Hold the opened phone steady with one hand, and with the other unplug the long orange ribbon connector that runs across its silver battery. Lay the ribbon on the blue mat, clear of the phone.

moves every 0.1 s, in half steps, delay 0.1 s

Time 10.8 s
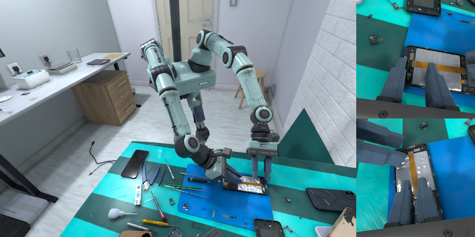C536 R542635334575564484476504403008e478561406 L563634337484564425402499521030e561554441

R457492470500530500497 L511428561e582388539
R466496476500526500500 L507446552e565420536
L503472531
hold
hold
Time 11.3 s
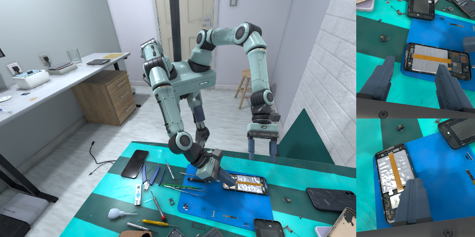C536 R536634330572564474462505408000e474555405 L565624345484565425402499521060e572539447

hold
R505500505500496500520
R510498510500492500500
R518498515500486500500
R523498518500482500500
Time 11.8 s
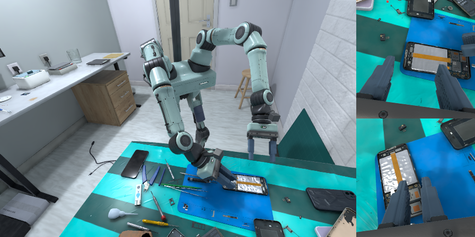C536 R537633331573564476466504406020e475555405 L565624346484565425402499521060e572539447

R525502521500480500500
R523506520500480500500
R518508515500484500500
R514510515500486500500
R510512510
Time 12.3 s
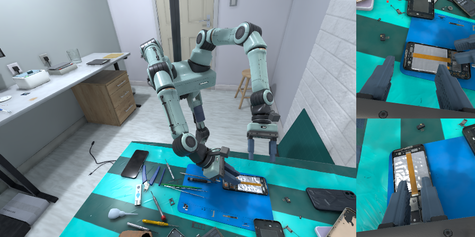C536 R542634335576564487479504402020e478561406 L565624346484565425402499521060e572539447

R507512505
R504510503500498500500
hold
hold
hold
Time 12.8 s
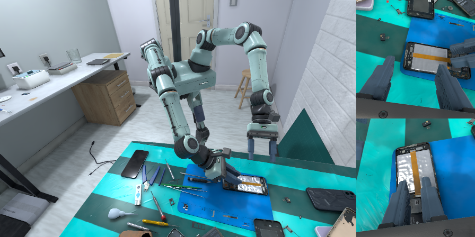C536 R543636336576564488481504402020e478564407 L565624346484565425402499521060e572539447

R500500500
hold
R504506499
R506510499
R506514499
R502514500
R500512500
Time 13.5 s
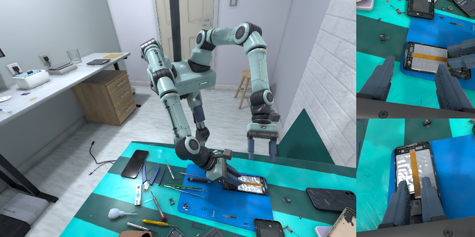C536 R544638336576564488481504402020e479568407 L565624346484565425402499521060e572539447

R500512500
R500508500
hold
hold
hold
R500508502502500502496
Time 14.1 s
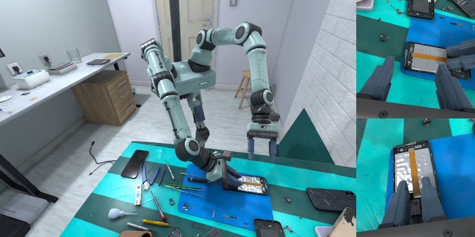C536 R544638335576564488481504402020e479570408 L565624346484564425402499521060e572539447

hold
R500508502502500502496
hold
R500506502500500500497
hold
